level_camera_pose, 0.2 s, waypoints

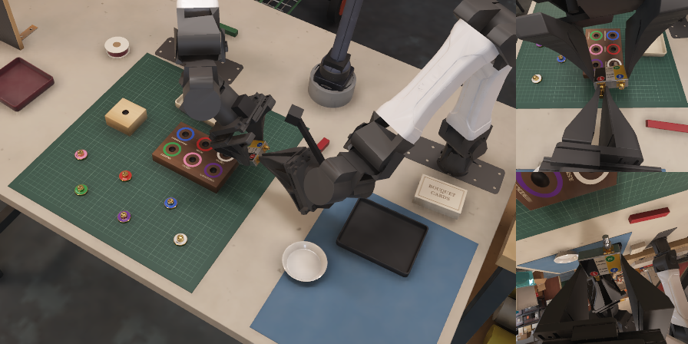R 28 866 689, 67 71 -24, 45 -13 89, 49. L 55 849 659, -70 59 41, 60 18 78, 7. Camera 963, 4 80 59, 100 -5 0
R507717422567571476545487589049 L514712415430559541560518578007

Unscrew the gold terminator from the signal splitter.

R507716422567570476545488589044 L514712415430559541560516578003
